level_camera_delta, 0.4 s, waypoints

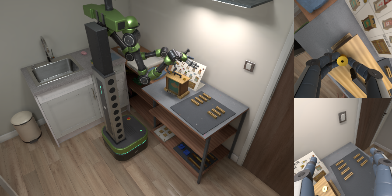R 366 880 1555, 86 50 4, 4 0 -100, 126, tips 0 -75 146, 12 74 147, -12 74 147. L 203 1122 1804, 0 100 0, 100 0 -1, 16, tips 0 17 144, 12 -16 146, -12 -15 146. Base. Camera 1331, -2 63 78, 100 4 0

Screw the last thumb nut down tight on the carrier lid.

R500500500500500500500i500500500m500500500 L499499501500429501507t500504501i500496500m500496500 B500500500
